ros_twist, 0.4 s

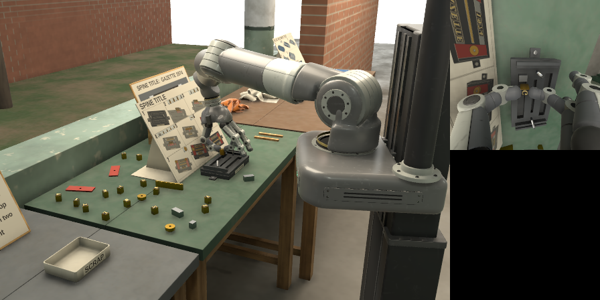R 413 -579 850, -20 6 -98, -93 29 21, 11, tips 0 -19 158, 30 95 176, 0 16 160, -30 94 176. Base. Camera 214 1041 1462, 11 -93 -35, -99 -12 0

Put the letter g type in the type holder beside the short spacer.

twist: {linear: {x: 0.007, y: 0.000, z: -0.028}, angular: {x: 0.00, y: -0.03, z: 0.02}}
gripper: {position: 0.000}
thumb: {thumb_x: 0.000, thumb_y: 0.000, thumb_z: 0.000}
index: {index_x: 0.000, index_y: 0.000, index_z: 0.000}
middle: {middle_x: 0.000, middle_y: 0.000, middle_z: 0.000}
ring: {ring_x: 0.000, ring_y: 0.000, ring_z: 0.000}
cmd_vel: {linear: {x: 0.000, y: 0.000}, angular: {z: 0.000}}
